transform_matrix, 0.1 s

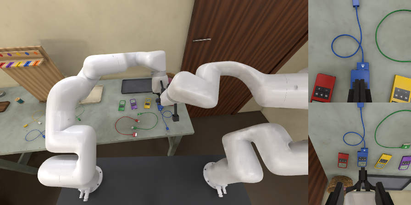R 364 -85 201, 44 6 -90, -14 99 0, 44. L 487 -57 87, -41 -6 -91, -14 99 0, 0. Camera -27 -2 699, 61 -1 -79, -2 -100 0
right matrix: -0.888 -0.142 0.437 0.364 -0.128 0.990 0.061 -0.085 -0.442 -0.001 -0.897 0.201; gripper: 0.044
left matrix: -0.903 -0.139 -0.406 0.487 -0.127 0.990 -0.058 -0.057 0.410 -0.001 -0.912 0.087; gripper: 0.000

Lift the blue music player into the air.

right matrix: -0.888 -0.142 0.437 0.363 -0.128 0.990 0.062 -0.085 -0.442 -0.001 -0.897 0.201
left matrix: -0.909 -0.140 -0.394 0.488 -0.129 0.990 -0.054 -0.057 0.397 0.002 -0.918 0.085
